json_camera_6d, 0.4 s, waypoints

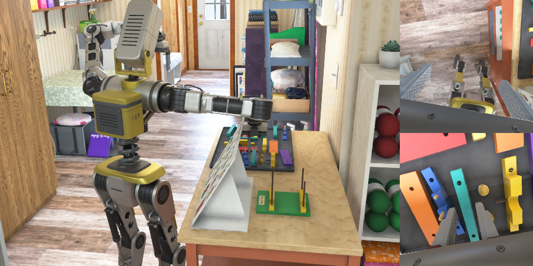R 247 72 1969, 3 94 34, 98 3 -17, 31. L -202 -320 2084, 3 94 34, 86 15 -49, 110. Base. Camera 797, -3 -94 -34
{"right": {"position": [0.247, 0.072, 1.969], "rotation": [0.172, -0.336, 0.926, 0.985, 0.032, -0.171], "gripper": 0.031}, "left": {"position": [-0.202, -0.320, 2.084], "rotation": [0.516, -0.302, 0.802, 0.856, 0.152, -0.494], "gripper": 0.110}, "base": [0.000, 0.000, 0.000]}

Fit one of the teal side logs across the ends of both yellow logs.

{"right": {"position": [0.246, 0.099, 1.975], "rotation": [0.172, -0.337, 0.926, 0.985, 0.031, -0.171], "gripper": 0.031}, "left": {"position": [-0.202, -0.320, 2.084], "rotation": [0.516, -0.302, 0.802, 0.856, 0.152, -0.494], "gripper": 0.110}, "base": [0.000, 0.000, 0.000]}
